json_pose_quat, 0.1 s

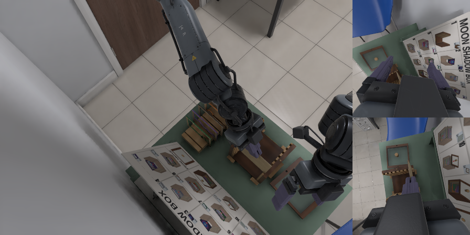R 421 213 218, 0 52 -85, 100 0 0, 2. L 476 362 351, 44 12 -89, 78 -55 31, 94. Base. Camera 668 272 1039, -18 -33 -93, -73 68 -10
{"right": {"position": [0.421, 0.213, 0.218], "rotation": [0.194, -0.679, -0.681, -0.191], "gripper": 0.002}, "left": {"position": [0.476, 0.362, 0.351], "rotation": [0.055, 0.851, 0.471, 0.228], "gripper": 0.094}, "base": [0.000, 0.000, 0.000]}

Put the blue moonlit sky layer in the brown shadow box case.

{"right": {"position": [0.421, 0.212, 0.206], "gripper": 0.000}, "left": {"position": [0.477, 0.362, 0.351]}}
